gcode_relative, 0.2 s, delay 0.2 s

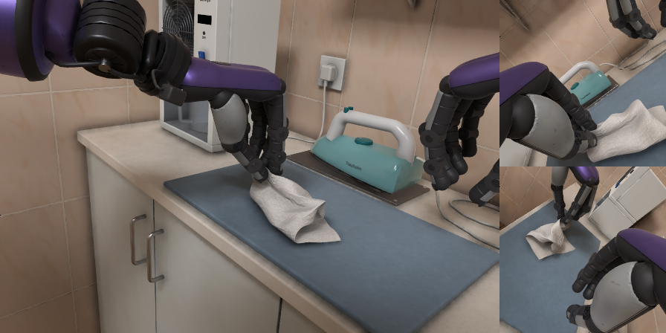R 751 -539 982, 12 0 -99, 70 71 9, 26, tips 26 56 218, 37 108 219, 7 109 219, -22 109 213, -49 113 191. L 859 -247 937, 26 -30 -92, -60 69 -39, 0, tips 27 -68 218, 38 -92 221, 7 -92 220, -22 -89 213, -48 -92 192. Camera 169 -256 1204, 93 5 -37, 8 -99 7

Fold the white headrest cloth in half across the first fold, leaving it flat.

T1 G91 G1 X0.0 Y0.0 Z0.0 A0.0 B0.0 C0.0 S26.4
T2 G91 G1 X0.3 Y1.6 Z0.8 A0.1 B0.4 C0.1 S0.0
